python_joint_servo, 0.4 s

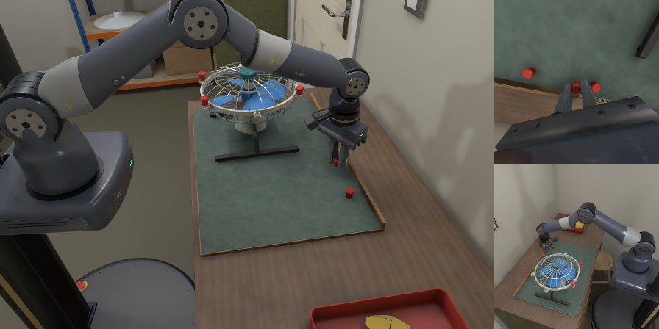R joints -8 71 42 0 66 -29, 690 90 869, 1 1 -100, -60 80 0, 18. Torso joints 553. Base. Camera 474 -633 1465, -1 77 -64, 100 -2 -4
arm.servo_j([-0.140, 1.246, 0.727, 0.006, 1.160, -0.512])
arm.gripper.move(0.018)
torso.move(0.553)
base.move(0.000, 0.000, 0.000)

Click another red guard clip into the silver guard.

arm.servo_j([-0.224, 1.099, 0.761, 0.005, 1.275, -0.427])
arm.gripper.move(0.000)
